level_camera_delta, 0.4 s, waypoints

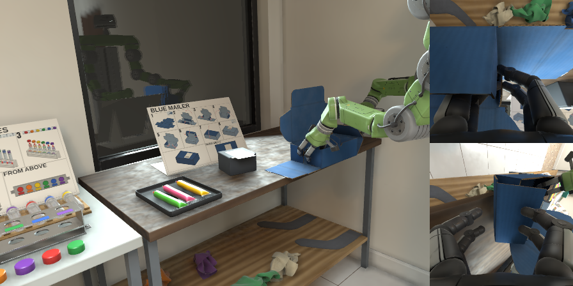R 598 335 1425, -63 71 -31, -52 -69 -50, 64, tips 19 -39 141, 18 40 141, -18 39 141, -18 -39 141. L 343 389 1247, -32 83 46, -83 -1 -56, 0, tips 18 -2 141, 18 -16 147, -18 -6 143, -18 8 144. Base. Camera 426, -2 24 97, 100 7 0

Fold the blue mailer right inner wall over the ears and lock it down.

R474516493496496506499t500501499i500500500m500500500r500499500 L500501500500500500500t500489493i500515494m500516492r500484492 B500500500
